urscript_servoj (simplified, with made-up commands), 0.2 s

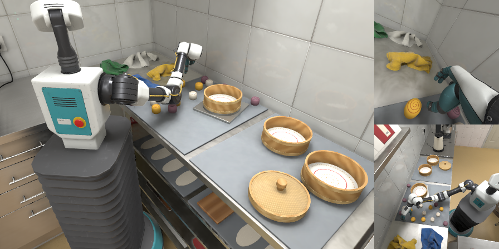R joints 55 24 71 38 -77 -10, 681 -367 127, 22 19 -96, 96 11 24, 59, tips 15 10 125, 24 84 126, 6 84 125, -10 40 66, -21 39 60. Torso joints 378. Base. Camera -826 -479 759, 81 5 -58, 7 -100 1
servoj([0.9556, 0.4183, 1.2350, 0.6552, -1.3508, -0.1666])
rq_move(99)
set_thumb([0.015, 0.010, 0.125])
set_index([0.024, 0.084, 0.126])
set_middle([0.006, 0.084, 0.125])
set_ring([-0.010, 0.040, 0.066])
set_little([-0.021, 0.039, 0.060])
set_torso([0.378])
set_base([0.000, 0.000, 0.0000])

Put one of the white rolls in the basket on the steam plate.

servoj([0.9472, 0.4548, 1.1999, 0.5800, -1.3049, -0.0501])
rq_move(98)
set_ring([-0.010, 0.040, 0.067])
set_little([-0.021, 0.040, 0.060])
set_base([0.000, 0.000, 0.0002])
